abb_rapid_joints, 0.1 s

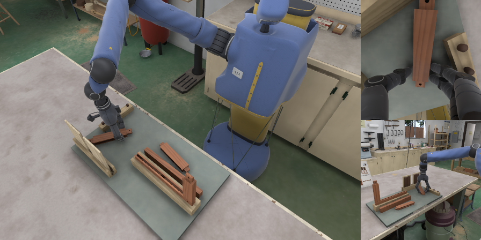R joints 133 34 -133 93 -71 41 -95, 800 -285 44, -8 9 -99, -55 -84 -3, 44, tips 0 -34 177, 15 32 178, -15 33 178. Torso joints 478. Base. Camera 1107 356 890, -48 -42 -77, -63 77 -3
MoveAbsJ [133.1,33.8,-133.1,92.8,-71.1,40.6,-95.3], vmax, fine, tool0;
g_MoveTo 44.5;
Set_thumb [0.0,-34.4,176.5];
Set_index [15.2,32.4,178.1];
Set_middle [-15.2,32.7,178.1];
Set_torso [477.5];
Set_base [0.0,0.0,0.0];

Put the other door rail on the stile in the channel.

MoveAbsJ [133.2,33.9,-133.1,93.0,-71.0,40.2,-95.1], vmax, fine, tool0;
g_MoveTo 35.7;
Set_thumb [0.0,-29.4,176.5];
Set_index [15.2,27.4,178.1];
Set_middle [-15.2,27.7,178.1];
Set_base [-0.1,0.0,0.0];
